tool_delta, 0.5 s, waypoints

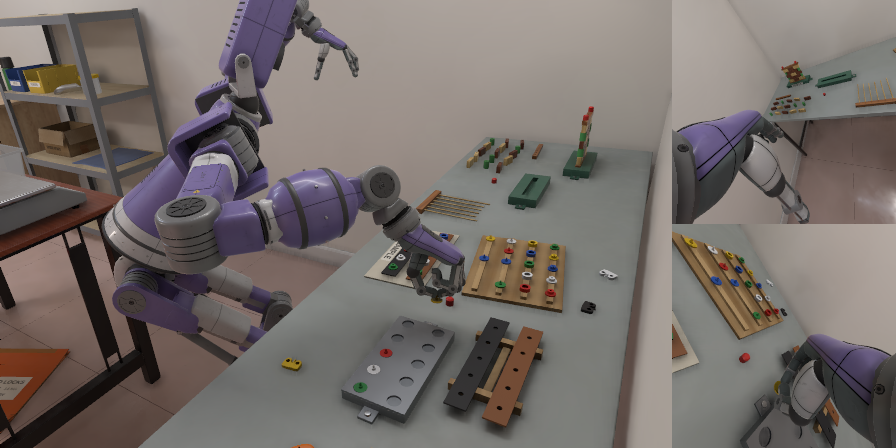R 145 487 700, -2 97 -22, 99 0 -11, 0, tips 18 38 107, 19 51 108, 6 44 68, -10 41 60. L -15 232 1539, 0 100 0, -99 0 -13, 96, tips 15 12 123, 21 -106 124, 4 -106 125, -13 -107 122. Camera 541, -3 43 90, 100 6 0

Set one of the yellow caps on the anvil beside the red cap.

R443442521500491500500t500502498i501498498m500500500r500500500 L500500500
